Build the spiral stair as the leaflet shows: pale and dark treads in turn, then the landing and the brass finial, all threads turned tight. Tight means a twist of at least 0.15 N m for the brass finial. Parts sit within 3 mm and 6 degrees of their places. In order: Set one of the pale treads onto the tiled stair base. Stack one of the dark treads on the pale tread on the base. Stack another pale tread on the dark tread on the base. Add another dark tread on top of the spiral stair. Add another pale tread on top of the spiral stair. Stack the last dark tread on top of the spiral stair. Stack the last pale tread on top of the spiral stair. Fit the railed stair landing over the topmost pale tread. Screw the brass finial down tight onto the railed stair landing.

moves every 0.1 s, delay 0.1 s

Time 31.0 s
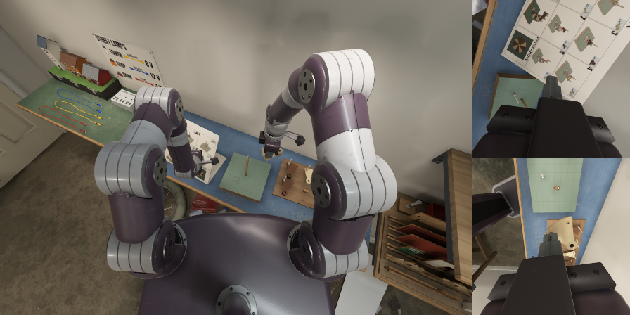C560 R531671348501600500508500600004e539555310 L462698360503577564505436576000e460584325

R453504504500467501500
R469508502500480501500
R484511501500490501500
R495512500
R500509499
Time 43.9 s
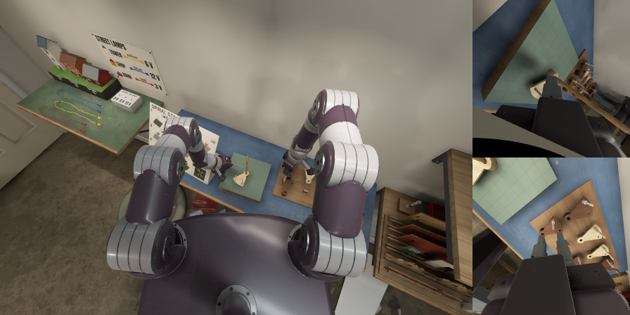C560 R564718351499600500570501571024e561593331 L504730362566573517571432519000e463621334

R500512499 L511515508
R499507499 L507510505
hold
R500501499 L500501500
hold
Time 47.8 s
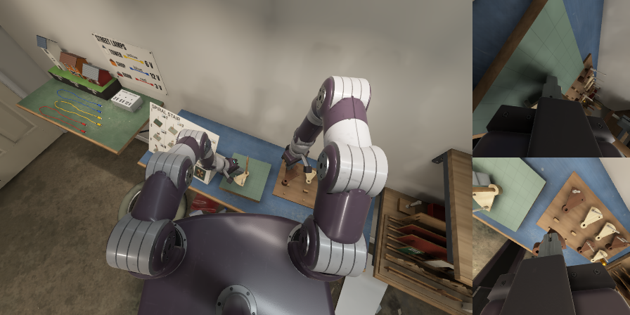C560 R561700351500600501592499539004e558576326 L511739364566573518571432519000e468631332

R488460496500552500500
R488463496500552500500
R485467496500552501500
R482471495499553501500
R479476494499553501500
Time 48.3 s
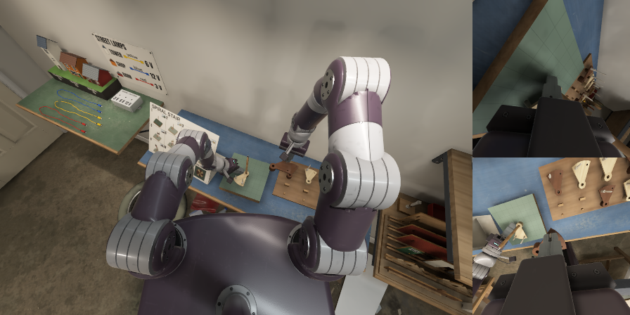C560 R555680349501600501586500449004e553560316 L511739364566573518571432519000e468631332

R475481494500553500500
R469486493500552500500
R464491492500551500500
R459495490500550501500
R457499490500546501500
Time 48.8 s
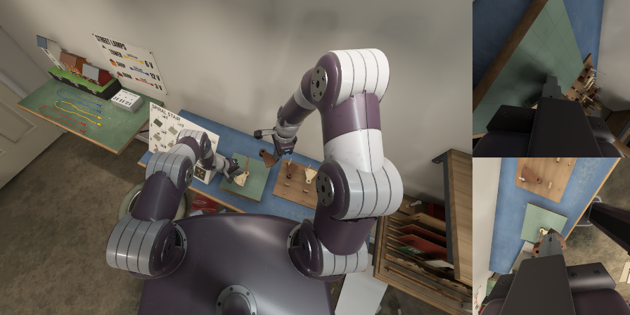C560 R543672347501600501519500402004e544554310 L511739364566573518571432519000e468631332

R465504491500535501500
R476510494500521501500
R488512496500510501500
R496511498
R500508499
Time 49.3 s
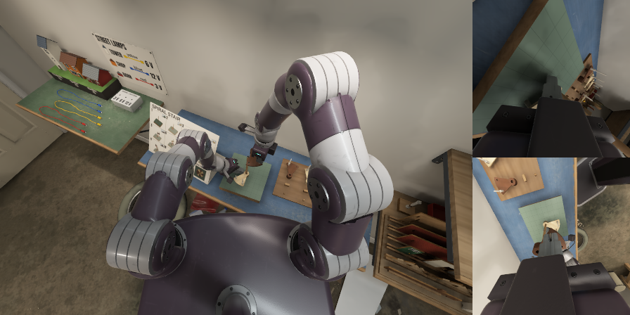C560 R525675343501600500458500409004e535556310 L511739364566573518571432519000e469631332

R501505499
hold
R500500498
hold
hold
hold
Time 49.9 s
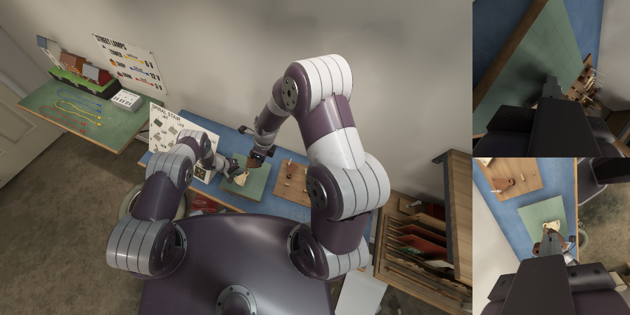C560 R525678343500600500458500409004e535558311 L511739364566573518571432519000e468631332

R493500501
R486501502501499500500
R487503502
R492504501
R497507500
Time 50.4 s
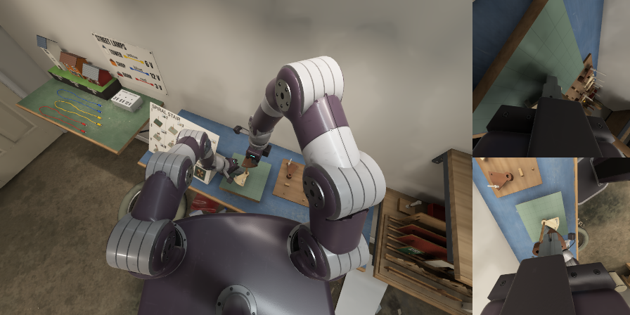C560 R521679344501600501458501409004e532559312 L511739364566573518571432519000e469631332

R500511499
R501513499
R500513499
R500512498
R500512499
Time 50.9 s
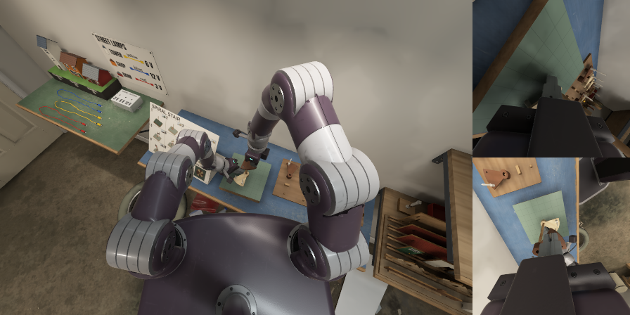C560 R520684344500600500458500409004e530563315 L511739364566573518571432519000e468631332

R500514499
R500518500
R500527499
R500535500
R500539500
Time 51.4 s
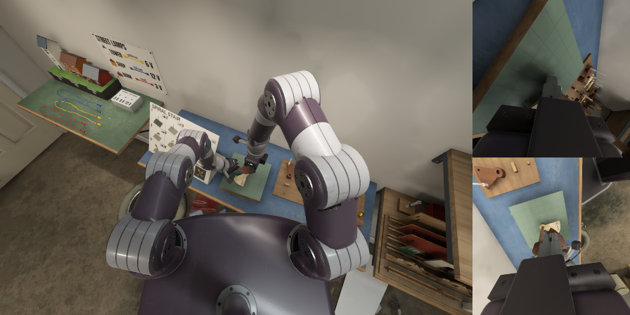C560 R520696344500600500458500409004e529571319 L511739364566573518571432519000e468631332

R501536499
R501529499
R500522499
R500513499
R500507499
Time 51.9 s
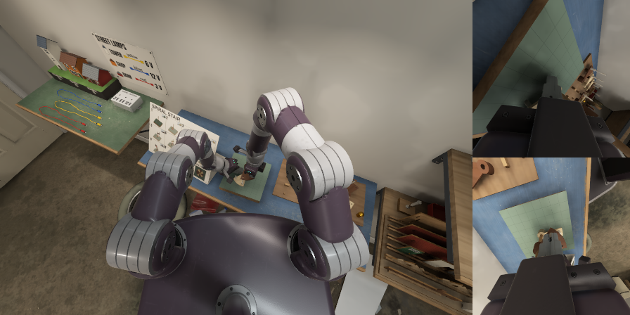C560 R521712344500600500458500409004e527586325 L511739364566573518571432519000e468631332

hold
hold
hold
R500499498500501500500
R499500498500502500500
R499504498
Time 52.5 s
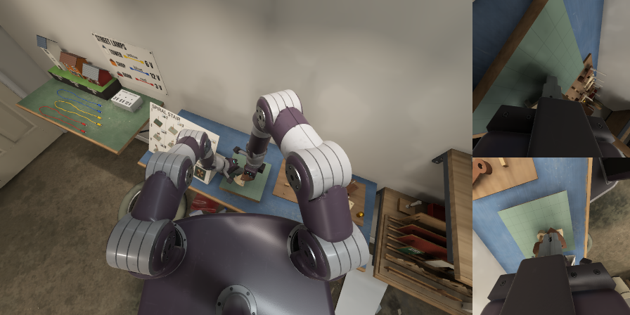C560 R521714344500600500458501409004e527588326 L511739364566573518571432519000e469631332

R500508499
R500513499
R500517499
R499520499500501500500
R499520499
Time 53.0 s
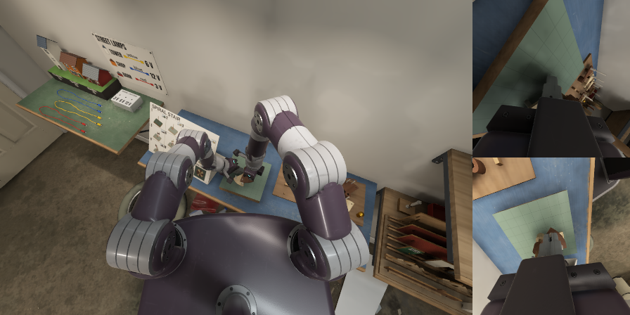C560 R520720344500600500457500410004e526593327 L511739364566573518571432519000e469631332

R499516499501501500500
R500510499
hold
hold
hold
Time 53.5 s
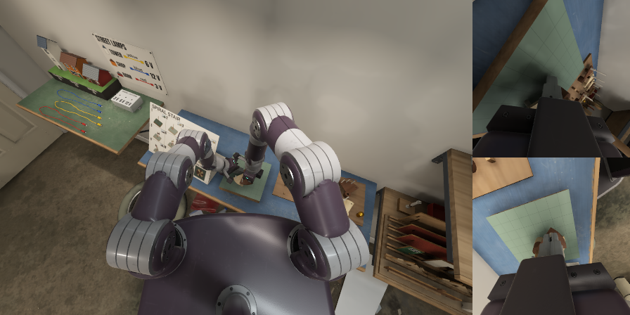C560 R520726344500600501456501410004e525600328 L511739364566573518571432519000e468631332

R500499499500500500500
hold
hold
hold
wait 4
R500499499500500500520 L498497501501498497500
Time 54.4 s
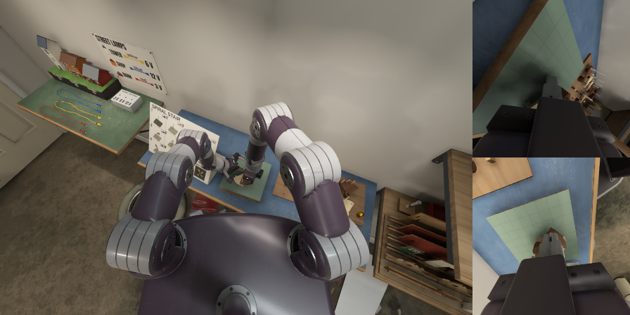C560 R520726344500600501455501410004e525600328 L511739364566573518571432519000e468631332

R500497499 L496495504502497493500
R500486499 L496491504503496491500
R500472499 L498488502503495490500
R500457499 L501489500503496492500
R500446498 L503492498502497495500
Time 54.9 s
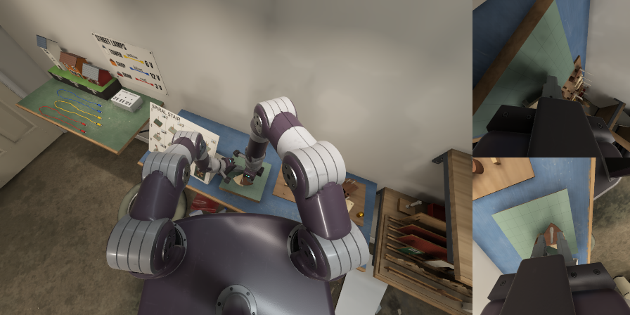C560 R520718344500600501455501411024e526594327 L510736366573563525560423521000e465633332

R501441498499500500500 L502495498501498497500
R503441498499499500500 L502497498501499498500
R511446501499493500500
R523454506499485499500
R541473511499470499500
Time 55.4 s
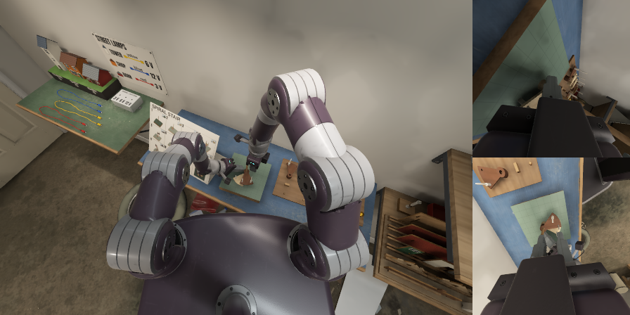C560 R523689345500600501462501408024e530569318 L511734365575560527556420521000e464633332

R554491515499456500500
R558502515499449500500
R555507514500447499500
R549511513501446499500
R545515511501446499500
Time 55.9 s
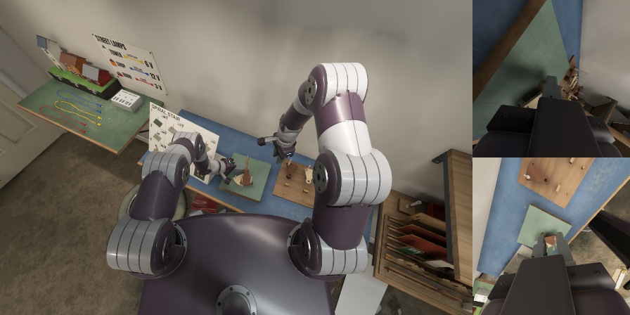C560 R548687352499600501540501408024e547566320 L510734365575560527556420521000e464633331

R543519511500446499500
R542523511500446499500
R541526511501447499500
R542528511501447499500 L500499499
R543529512501447499500
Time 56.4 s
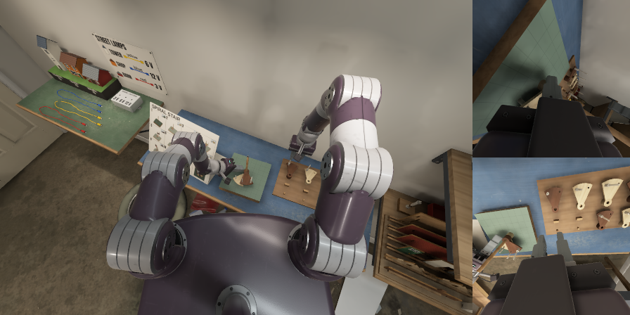C560 R570699359499600500598501480024e563577326 L510734365575560527556420521000e464633331

R545531512501447499500
R547532513501449499500
R546532512501455499500
R535531509501468499500
R522528505501482499500
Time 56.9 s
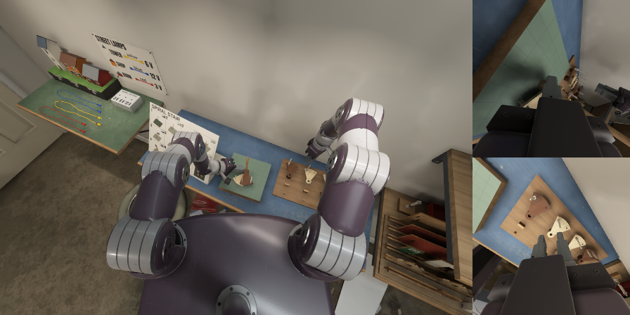C560 R593715366499600500579501562024e578597329 L510734365575560527556420521000e464633331

R509522501501492499500
R502515500
R499509499
R499505499
hold
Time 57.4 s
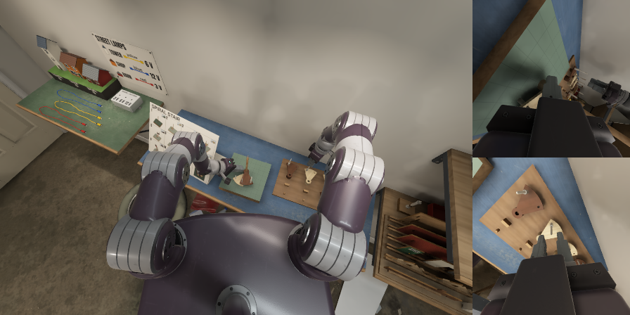C560 R597724367499600500571501570024e581609329 L510734365575560527556420521000e464633331

hold
hold
R500507499 L500499498
R500517499 L501499497
R500527499 L502499497
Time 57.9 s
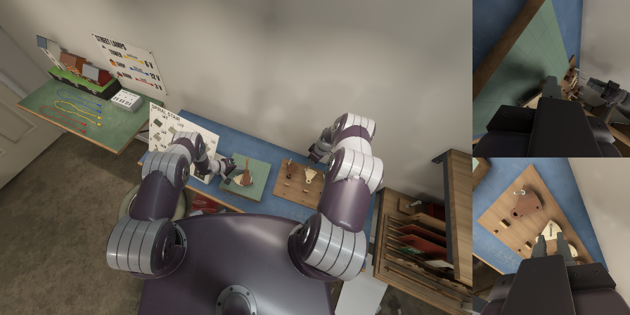C560 R597727367499600500571500570024e581611329 L510734365575560527556420521000e464633332

R500530500 L502499497
R499525499
R499515499
R499506499 L500499498
hold
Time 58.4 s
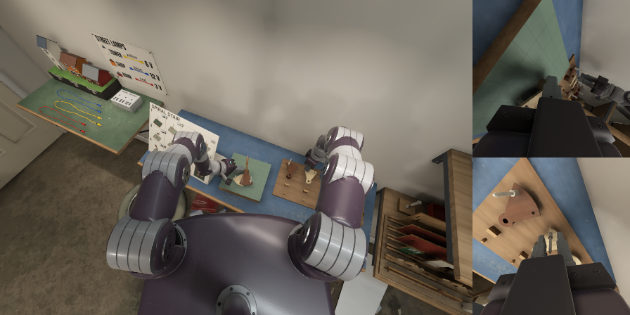C560 R597739367499600500571500570024e581624328 L511734364575560528556420521000e464633331

hold
R499499499500500499476
hold
hold
hold
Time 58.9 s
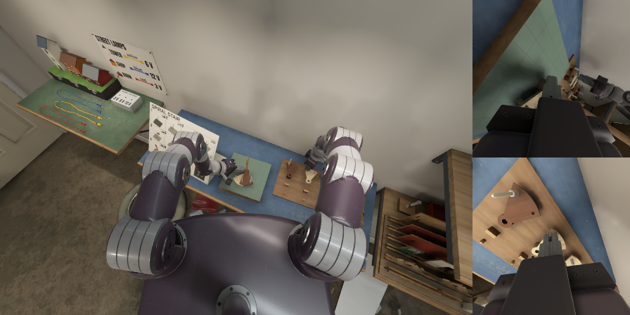C560 R597739367500600500571500570004e581625328 L511734364575560528556420521000e465633331

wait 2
R499483499
R499466499
R499450499
R497443497500501501500
R492438496500506501500
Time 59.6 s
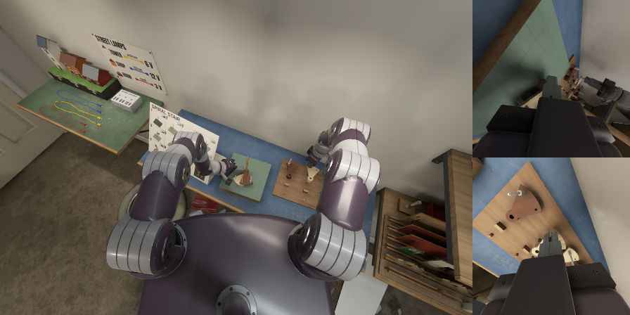C560 R597728367501600501571499570004e581612329 L511734364575560528556420521000e465633331

R484437495499514501500
R472438492498527500500
R463439491499539500500
R459441490499548501500
R458443489499553501500
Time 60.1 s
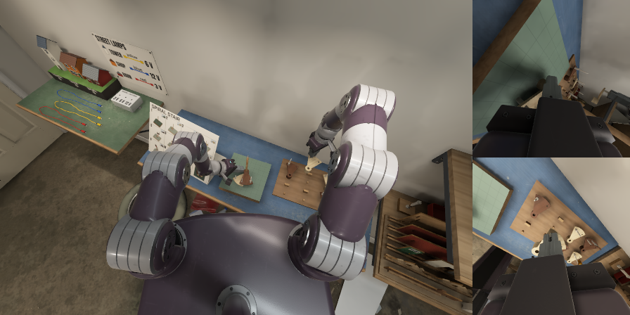C560 R587697365501600502592498540004e573581325 L511734364575560528556420521000e465633331

R455451488499555501500
R452460487499555501500
R445470487499556502500
R439479486500555502500
R435489485500551501500
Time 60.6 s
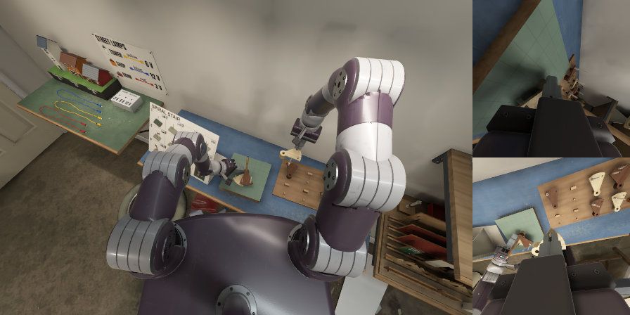C560 R563674359501600501585500447004e557561316 L511734364575560528556420521000e465633331

R435496484499544501500
R447503487499532501500
R462507490500521501500
R480511494500511501500
R493512497
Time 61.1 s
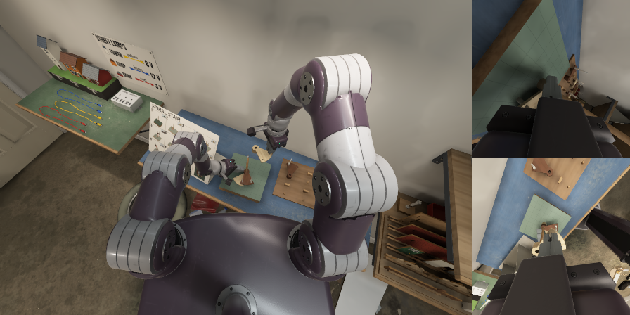C560 R535673353501600500532500405004e542558313 L512734364575560528556420521000e465633331

R499510499
R501506499
R500502499
hold
hold
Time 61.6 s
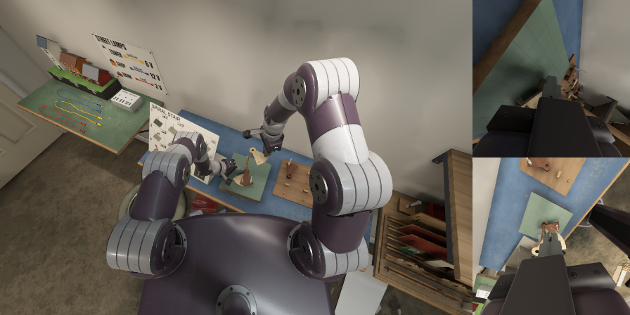C560 R533678353500600500529500404004e540561315 L511734364575560528556420521000e465633331

hold
hold
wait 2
R501499498
hold
hold
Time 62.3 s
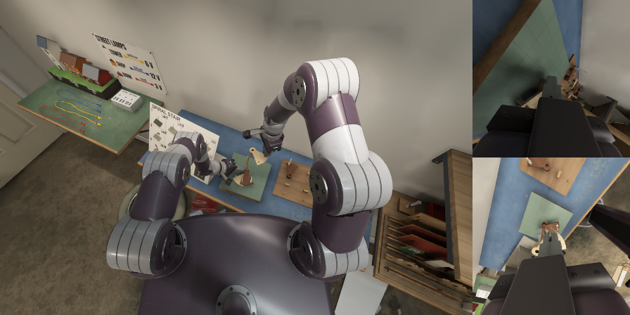C560 R533678353500600500529500404004e540561315 L511734364575560528556420521000e465633331

hold
R493500496501501500500
R487501494
R488503494500501500500
R493504496
R497508498
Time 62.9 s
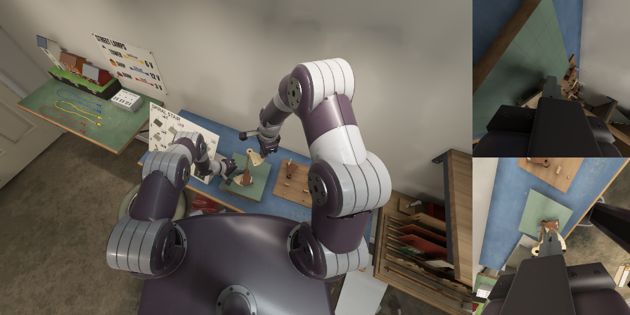C560 R530678351501600501528500404004e538561314 L512734364575560528556420521000e465633331

R499512499
R500514498
R500513499
R501513498
R501513499
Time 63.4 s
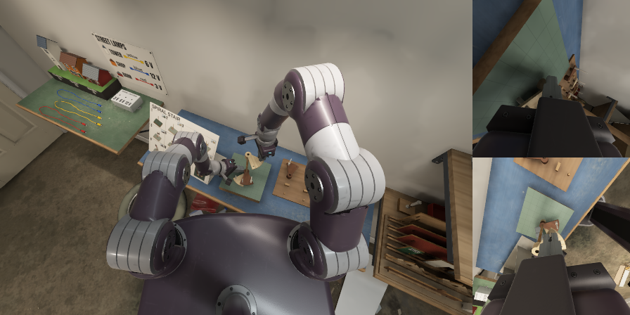C560 R529685351501600500528500404004e536566317 L511734364575560528556420521000e465633331

R500517499
R500521499
R500529499
R500535499
R500532499
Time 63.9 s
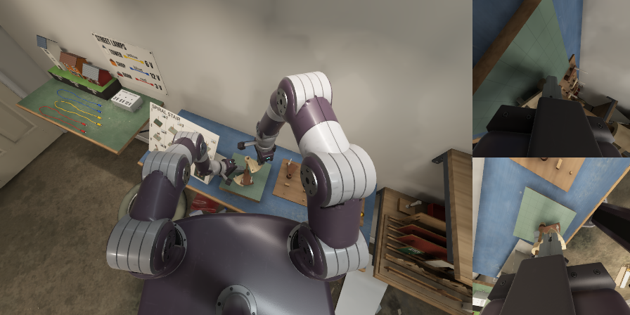C560 R529695351501600500528500404004e535574322 L511734364575560528556420521000e465633331

R500524499e498520512 Le500501501
R500515499
R500509499
hold
hold
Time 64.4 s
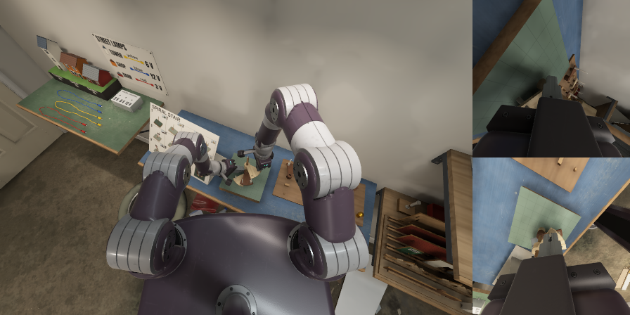C560 R529708351501600500528500404004e534584327 L512735364575560528556420521000e465633331

hold
R500501499
R500502499
R500503499
R500503499
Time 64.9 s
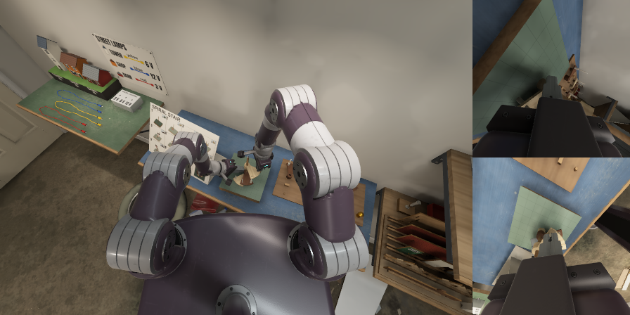C560 R529709351500600500528500404004e534585327 L511735364575560528556420521000e465633331

R500503499
R500502499
hold
hold
hold
R500505499
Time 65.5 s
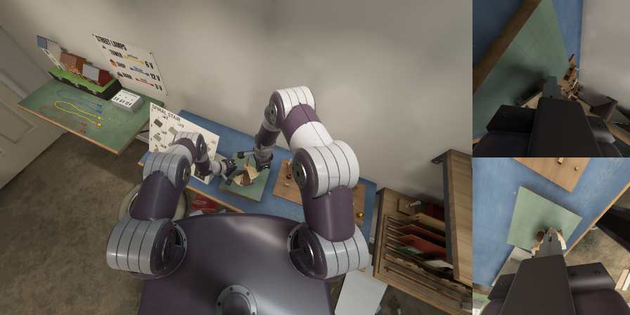C560 R529711351500600500528500404004e534587327 L511735364575560528556420521000e465633331

R499511498
R499515498
R500515499
R500515499
R500513499
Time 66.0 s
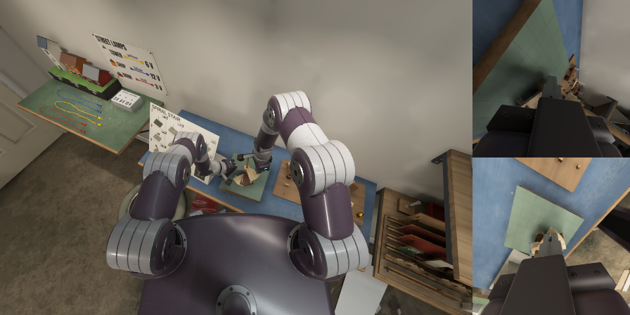C560 R528716351501600500528500404004e533592329 L511735364575560528556420521000e465633331

R500510499
R500506499
hold
R500501499500499500500
hold
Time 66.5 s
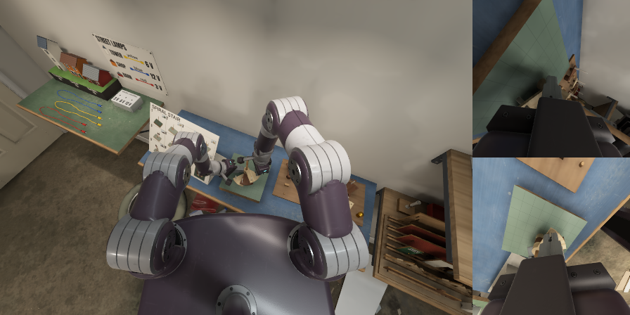C560 R528721351500600501528500404004e533596330 L511735364575560528556420521000e465633332

hold
R500499499500500500500
hold
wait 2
R500499499500500500520 L497497501499500501500
R500497499 L494494502499500503500
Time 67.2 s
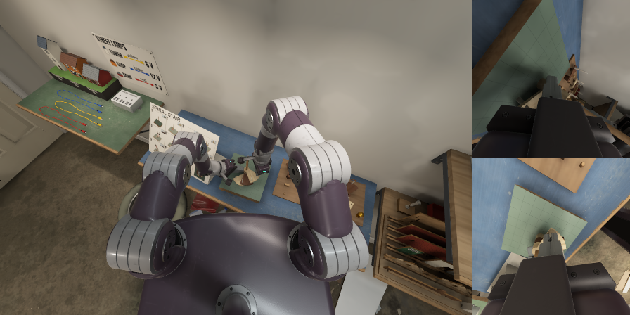C560 R529721351500600500528500404004e533596330 L511735364575560528556420521000e465633331

R500487499 L494490502499500504500
R500473498 L496487499499500505500
R500457498 L498487497499500504500
R500447498 L500490496499500503500
R500443499 L501493496
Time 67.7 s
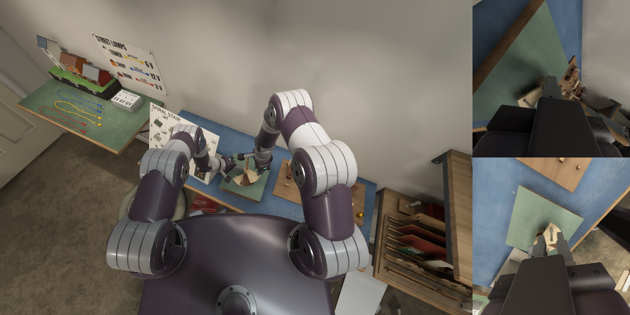C560 R529711351500600501528501404024e534587327 L509731365571565526561424522000e465625333

R503445500499498500500 L501496497
R518456509499487500500
R535471518499473500500 L500499499
R547486524500461500500
R550498525500453500500
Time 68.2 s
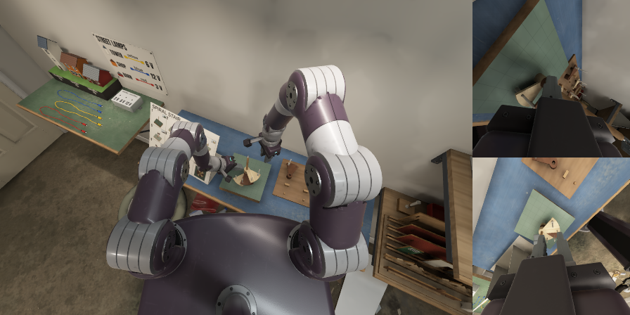C560 R536687355500600501546501411024e541568321 L510729364570566526562425523000e466623334

R546507523500449499500
R540514520500448499500
R535521517501448499500
R531528515501449499500
R529536514501448499500
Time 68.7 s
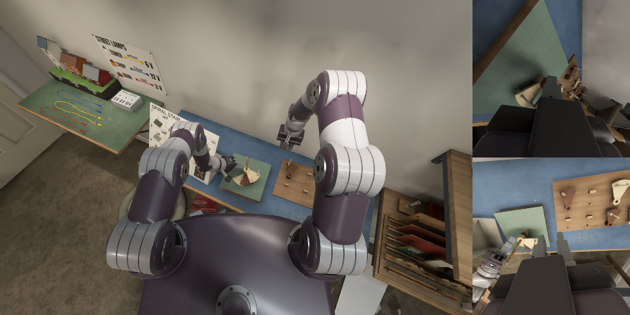C560 R557691366499600500598501479024e555575326 L509729364570567526562425523000e466623333

R528543514501449499500
R527547514501452499500
R525547512501459500500
R518540508501472500500
R510533504501485499500
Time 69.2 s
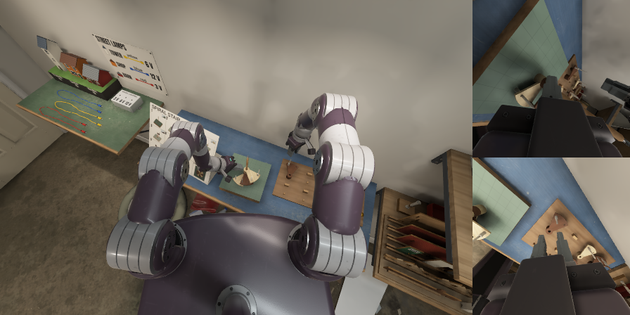C560 R571713374499600500580501560024e564598333 L509729364570567526562425523000e466623333

R503523501
R500515499
R499508499
R499505499
hold
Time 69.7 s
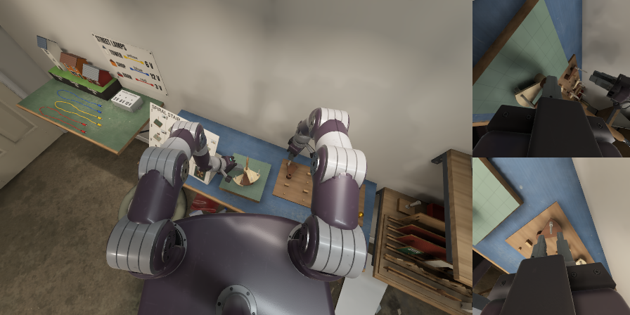C560 R574724375500600500571500570024e566610334 L509729364570567526562425523000e466623333

R500500499
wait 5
R499499499
hold
hold
R499507500 L501499498
R498517500 L502499498
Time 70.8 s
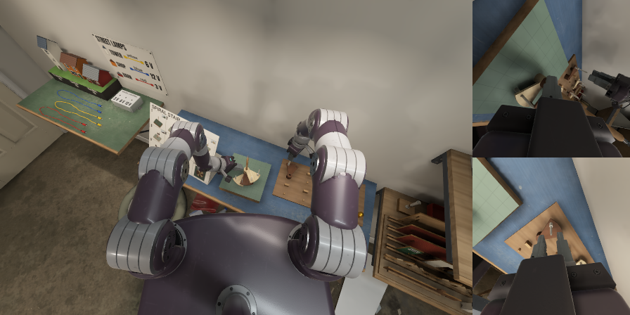C560 R574725375500600500571500570024e566611334 L509729364570567526562425523000e466623333

R499526499 L503499498
R499530499 L502499498
R500525499 L501499497500501500500
R499515499
R499506499
